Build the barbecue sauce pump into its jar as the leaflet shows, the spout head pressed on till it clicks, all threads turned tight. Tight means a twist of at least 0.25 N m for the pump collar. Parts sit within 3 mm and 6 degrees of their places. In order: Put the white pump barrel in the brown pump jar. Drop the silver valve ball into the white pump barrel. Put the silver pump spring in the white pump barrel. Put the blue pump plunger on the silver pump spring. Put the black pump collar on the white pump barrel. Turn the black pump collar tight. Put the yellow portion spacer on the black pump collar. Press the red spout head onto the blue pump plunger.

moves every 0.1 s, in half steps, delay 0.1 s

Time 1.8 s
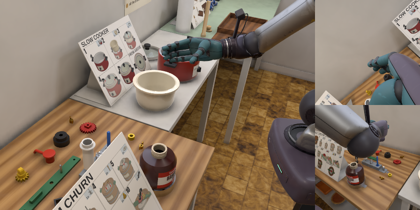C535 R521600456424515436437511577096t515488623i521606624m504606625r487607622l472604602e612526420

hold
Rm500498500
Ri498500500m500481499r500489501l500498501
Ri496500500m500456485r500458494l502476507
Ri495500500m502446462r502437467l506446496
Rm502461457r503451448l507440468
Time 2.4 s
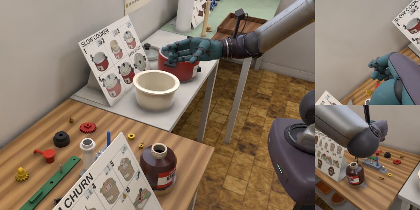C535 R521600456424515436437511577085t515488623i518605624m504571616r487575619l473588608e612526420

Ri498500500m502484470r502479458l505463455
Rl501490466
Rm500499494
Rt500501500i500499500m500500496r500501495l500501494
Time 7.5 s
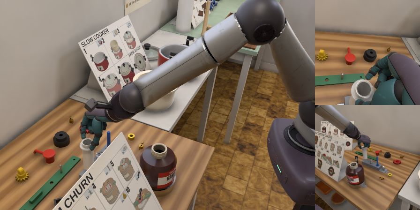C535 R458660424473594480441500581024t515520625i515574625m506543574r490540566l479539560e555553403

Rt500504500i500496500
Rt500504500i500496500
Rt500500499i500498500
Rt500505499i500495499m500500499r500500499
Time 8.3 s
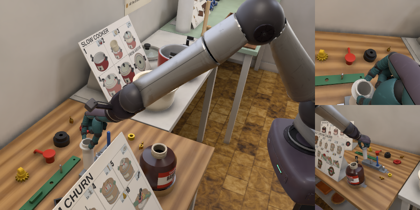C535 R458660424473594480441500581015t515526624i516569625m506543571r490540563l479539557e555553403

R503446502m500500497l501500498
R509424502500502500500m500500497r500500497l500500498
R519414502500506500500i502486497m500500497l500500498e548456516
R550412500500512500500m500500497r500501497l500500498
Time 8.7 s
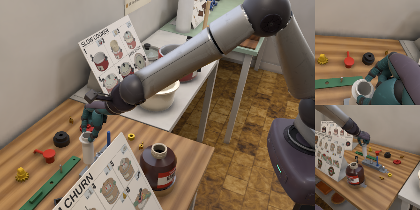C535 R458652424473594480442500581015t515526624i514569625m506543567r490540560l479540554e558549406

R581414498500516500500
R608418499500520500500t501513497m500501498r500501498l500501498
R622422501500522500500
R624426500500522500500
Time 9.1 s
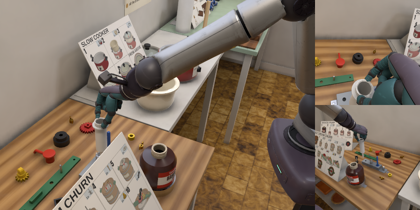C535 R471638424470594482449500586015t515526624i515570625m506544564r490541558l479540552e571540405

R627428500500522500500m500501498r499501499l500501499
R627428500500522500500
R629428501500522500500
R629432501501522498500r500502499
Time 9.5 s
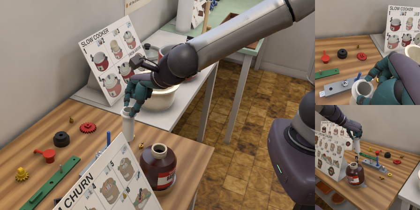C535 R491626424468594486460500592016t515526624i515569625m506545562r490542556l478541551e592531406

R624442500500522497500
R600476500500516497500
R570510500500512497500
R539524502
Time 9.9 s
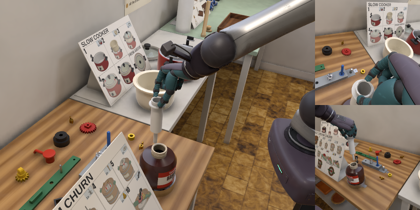C535 R509619423467594490471500596016t515526624i515569625m506545562r490543556l478541551e611527413

hold
hold
R504500501500500500500
hold
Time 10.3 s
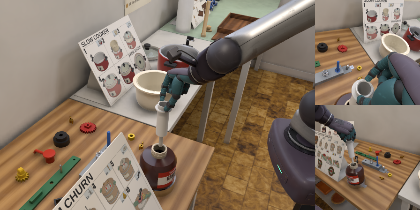C535 R512622423468594491473500596016t515526624i515569625m506545562r490543556l478541551e613526414

hold
R501530498502500501500
R501560498502500504500
R501576498
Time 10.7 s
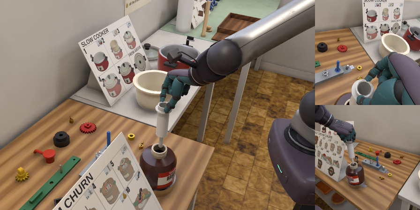C535 R512624423467594491473500596016t515526624i515569625m506545562r490543556l478541551e613526413

R501572498
R503562500502500501500t500514496e452508467
R503560500
R503574502
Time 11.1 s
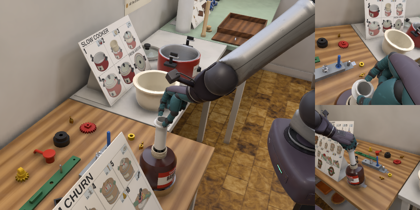C535 R512635423466594492473498596016t514526624i515569625m506545562r490543556l478541551e604527409

R503588502
R502594501
R502586501
R503570502
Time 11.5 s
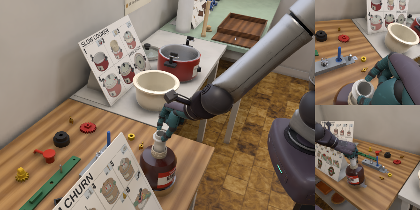C535 R512649423466594492473498596016t514526624i515569625m506545562r490543556l478541551e593531402

R503552502
R503532502
hold
hold
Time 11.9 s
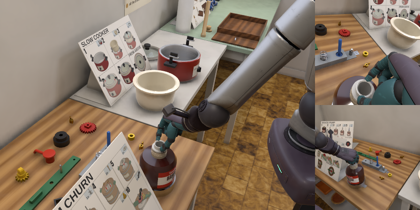C535 R512658423466594492473498596016t514526624i515569625m506545562r490543556l478541551e584535396

hold
hold
Rt501510498i502489498
R503496502t500503499i500496499
Rt500499500i500501500
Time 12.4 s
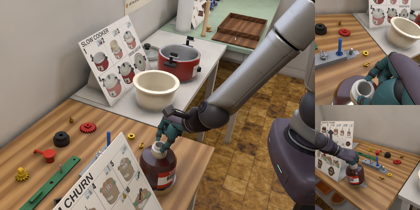C535 R512658423466594492473498596016t514526624i515570625m506545562r490543556l478541551e584535395

R503492502t500497500i500503500
R498476506498498499500t500495500i500505500
R490462517498496499500t501493500i500505500m500499505r500498504l500499504
R465466546497490498500t501495500i500502500m500498507r500499503l500499503
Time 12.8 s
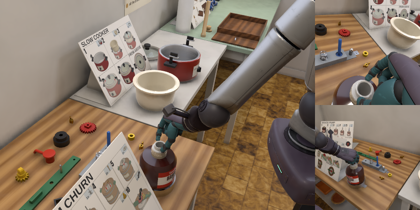C535 R512656423466594492472498596023t514522624i514574625m506545562r490543556l478541551e586534398

R441480579497486498500m500499508r500498506l501498506
R423496600500482497500m500500506r500499504l500500503e446520522
R413506610500480497500m500500505r500500504l500500503e428530523
R413512613501480498500r500500502e420534533
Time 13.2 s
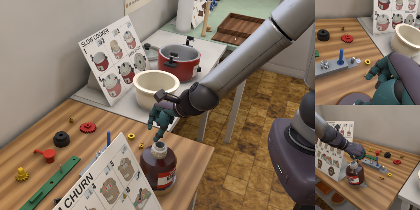C535 R504653433468594489466500594026t515518624i515575625m506544571r490541562l478540557e583534402

R412514614501480498500r500500502l501500502e421536556
R413518613502480497500r500500502e424538578
R416526609502480497500r500500502e428544596
R424552598501480498500r500499501l500499501
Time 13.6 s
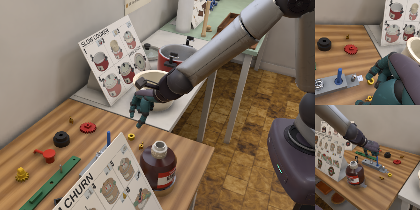C535 R490656450472595486456500590026t515518624i515575625m506543574r490541565l479540559e570540410

R439582582501480498500r500499501
R458610553501482498500e377622438
R474622528501484498500e379642402
R482610507503488500500e402636404
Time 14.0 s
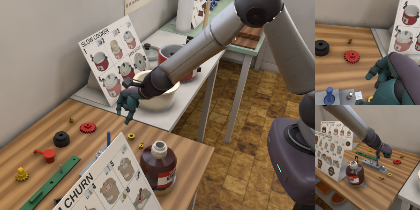C535 R479670465476596483445501584026t515518624i515575625m506543574r490540566l478539560e550558412

R485592496503492502500e428618426
R486576492
R489564492
R492544494
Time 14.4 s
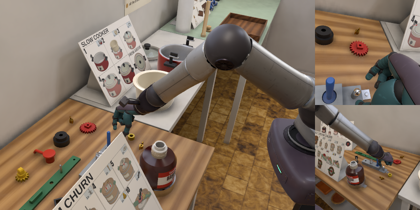C535 R477684465477596483442501581026t515518624i515575625m506543574r490540566l478539560e541571404

hold
R500508500500500500500
hold
hold
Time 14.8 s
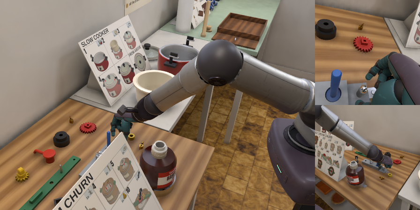C535 R475690464476596483441500581026t515518624i515575625m506543574r490540566l478539560e539577401

hold
Rt500505500i500495500
hold
Ri500494500
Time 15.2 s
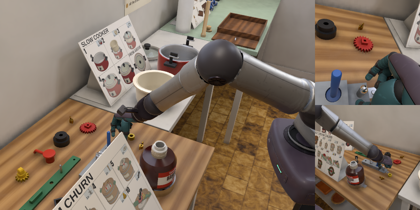C535 R475690464476596483441500581021t515521624i515572626m506543574r490540566l478539560e539577401

Rt500503500i500494500
Rt500503500i500494500
Rt500503500i500494500
Rt500504500i500494500
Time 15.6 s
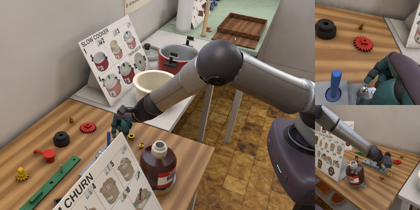C535 R475690464476596483441500581015t515524624i515566626m506543574r490540566l478539560e539577401

Rt500504500i501494500
Rt500504500i501494500
Rt500504500i501494500
Rt500504500i500499499
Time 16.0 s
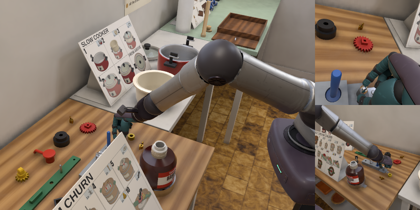C535 R475690464476596483441500581008t515529624i516559626m506543574r490540566l478539560e539577401

Rt500504500
Ri501494498
Rt501506498i502488497m500500498r500500498l501500498
Rt501510497i502485496m500500497r500500497
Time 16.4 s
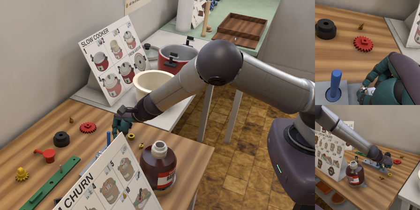C535 R475690464477596483441500581005t515531625i516558625m506543574r490540566l478539560e538577401

Ri502487496m500500497r500500497l501501497
R503480500t501512496m500500497r500500497
R503448500m500500497r500500497l501500498
R506414495m500500497r500500497l500500498
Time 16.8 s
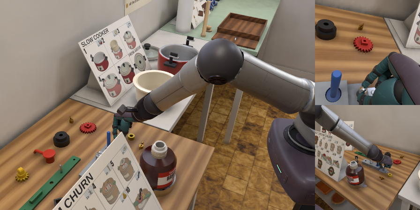C535 R475689464477596483441500581005t515530624i516556625m506544570r490540562l479540556e539577401

R516390485
R531386468t502512497m500500497r500500497l500500498
R547394450
R565412433m500500497r500501497l500501498
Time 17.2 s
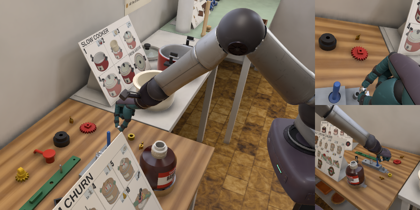C535 R478672461476596483442500581005t515530624i517556626m506544567r490540559l479540554e548561405

R577430420
R583442412m500501498l500501498
R585450409
R588452409m500501498r500501499l500501499
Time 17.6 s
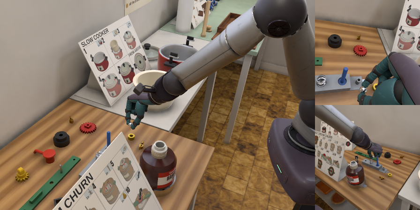C535 R489660448476596483441500581005t515530624i517556626m506544564r490541557l478541552e563547399

R590454410
R590456410
R588462409r499502500
R577484420
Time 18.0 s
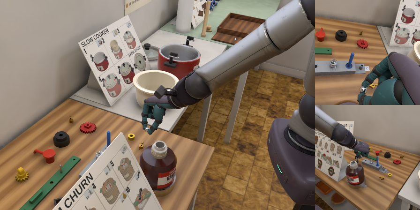C535 R503652433476596483441500581005t515530624i517556626m507545562r490542556l478542551e580538390

R556516442
R534532468
hold
hold
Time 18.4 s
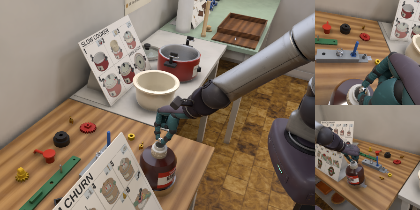C535 R512654424477596483441500581005t515530624i517556626m507545562r490543556l478542551e590538381

hold
R503500502
hold
hold
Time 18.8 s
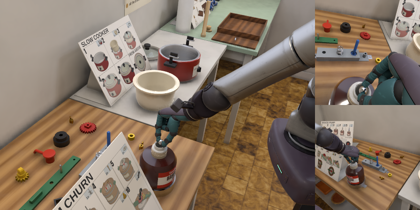C535 R512655424477596483441500581005t515530624i517556626m507545562r490543556l478542551e590540377

R499500504
R498502506
R498502506
hold
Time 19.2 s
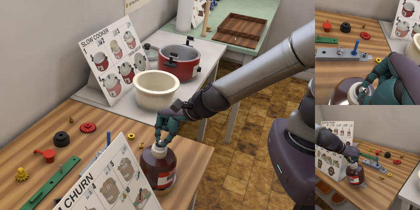C535 R512655424477596483441500581005t515530624i517556626m507545562r490543556l478542551e589540377

hold
R502498504
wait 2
Rt501506498i500495498
Rt500499500i500499500
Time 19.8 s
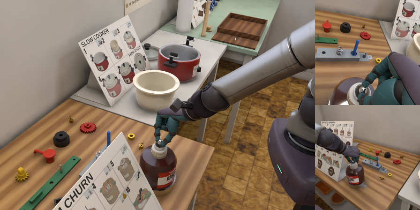C535 R512655424477596483441500581006t515530624i516556626m507545562r490543556l478542551e589541376

R502496501t500498500i500502500
R502492501t500496500i500504500
R503480502t500495500i499510500m500500502r500499502l500499501
R503466502t500496500i499509500m500497504r500498506l501497503e533458570
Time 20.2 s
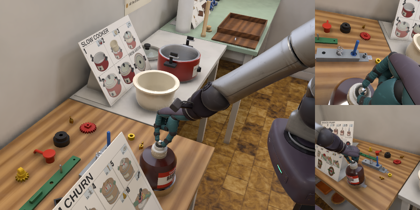C535 R512654424477596483441500581011t515527624i516559626m507545562r490543556l478542551e589540377

R503438502t500501500i499505500m500500505r500499504l500499504
R503412502t500503500m500498506r501497504l500499503
R502404504m500500507r500498504l500501504
R502412504r500499504
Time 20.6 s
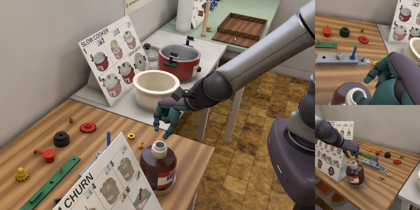C535 R512645424476596483442500581014t515526624i515567626m507543569r490540562l478540555e597532393

R502440501m500501503r500500502
Rm500501502r500501502l500500501
hold
hold
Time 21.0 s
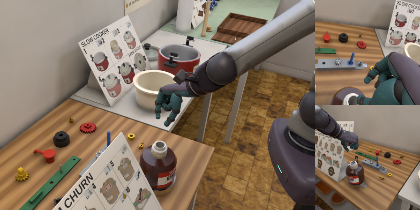C535 R512635424476596483441500581013t515527624i515567626m507544574r490540566l478540558e607527407

Rl501499501
hold
B502501495
B507504482
Rl500500501 B514507464
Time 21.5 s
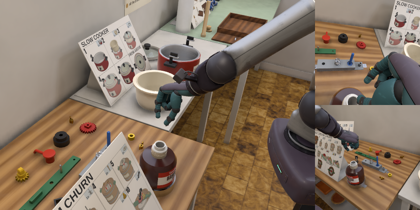C535 R512635425476596483442500582013t515527624i515567626m507544574r490541566l479539559e607527407

B520510449
B523512441
B523512441
B520510449
